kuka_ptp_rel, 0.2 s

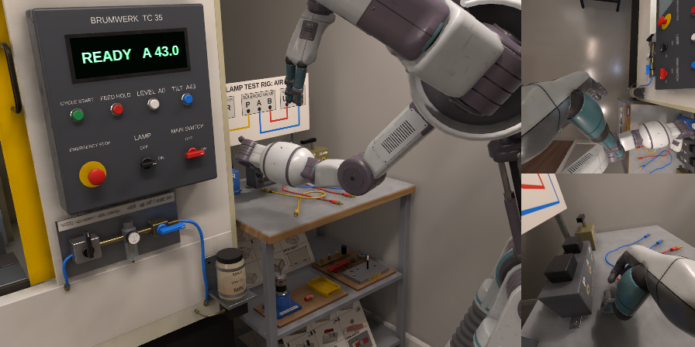R joints 50 11 11 57 -49 -90 135, 771 -618 38, 38 -47 -79, -77 -64 1, 6, tips 24 39 133, 26 77 135, 9 54 92. L joints 142 34 -96 136 -73 74 14, 427 -56 517, 24 -70 -68, -12 -71 69, 119, tips 21 14 152, 30 -130 154, 6 -130 154. Torso joints 539. Base. Camera 25 1103 645, 40 -87 -29, -91 -40 -5

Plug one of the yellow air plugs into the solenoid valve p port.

R: GRIP(2.8)
R: SET_thumb({thumb_x 0.3, thumb_y 3.4, thumb_z 0.0})
R: SET_index({index_x -0.7, index_y -3.8, index_z -0.3})
